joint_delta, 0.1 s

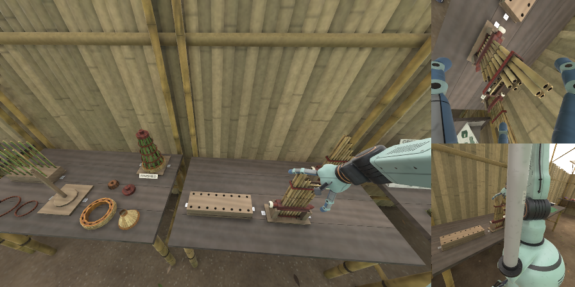R joints 29 5 125 35 29 -61, 417 -163 347, 41 4 -91, 91 8 41, 142, tips 0 -96 138, 83 48 137, -84 48 138. Torso joints 303. Base. Head 3 40. Camera 55 215 845, 76 4 -64, 5 -100 0

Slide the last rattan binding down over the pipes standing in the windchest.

R533498549679469288500t500500500i500500500m500500500 E500500
